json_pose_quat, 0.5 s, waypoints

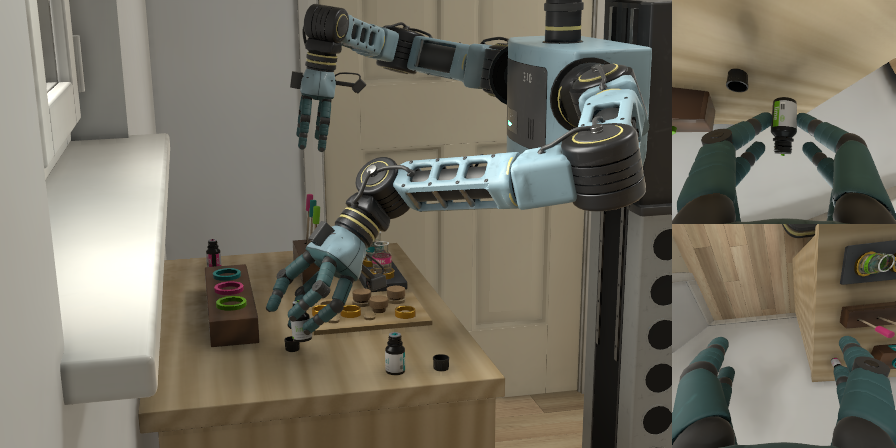R 468 -232 202, 17 -1 -99, 9 100 0, 112, tips 19 -66 131, 19 66 131, -19 66 131, -19 -66 131. L 573 381 71, 65 35 -67, -39 91 10, 21, tips 19 19 130, 19 -19 131, -19 -29 131, -19 29 131. Base. Camera 684 1572 522, -14 -95 -26, -99 15 -3
{"right": {"position": [0.468, -0.232, 0.202], "rotation": [0.086, 0.042, 0.995, -0.004], "gripper": 0.112, "thumb": [0.019, -0.066, 0.131], "index": [0.019, 0.066, 0.131], "middle": [-0.019, 0.066, 0.131], "ring": [-0.019, -0.066, 0.131]}, "left": {"position": [0.573, 0.381, 0.071], "rotation": [0.386, -0.165, 0.899, 0.125], "gripper": 0.021, "thumb": [0.019, 0.019, 0.130], "index": [0.019, -0.019, 0.131], "middle": [-0.019, -0.029, 0.131], "ring": [-0.019, 0.029, 0.131]}, "base": [0.000, 0.000, 0.000]}

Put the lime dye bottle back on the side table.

{"left": {"position": [0.579, 0.399, 0.037], "rotation": [0.392, -0.236, 0.883, 0.107], "gripper": 0.007, "thumb": [0.019, 0.013, 0.128], "index": [0.019, -0.009, 0.128]}}
